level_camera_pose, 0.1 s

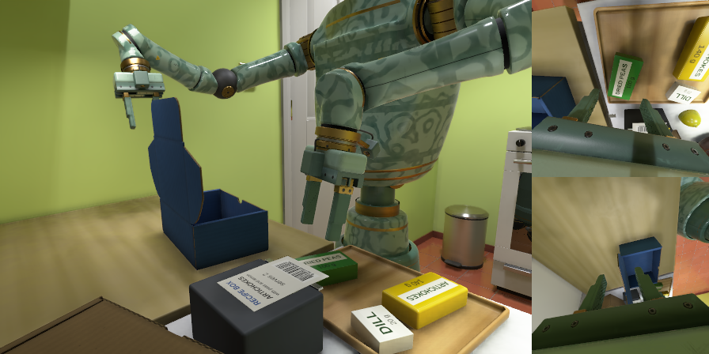R -292 25 812, 19 93 -32, 86 0 52, 50. L 81 183 501, -20 98 -8, 34 -1 -94, 72. Base. Camera 279, -1 20 98, 100 3 0
R427506453519593468586500552050 L520546375480598492534499406072 B500500500

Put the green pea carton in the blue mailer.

L521556375480598492534499406069
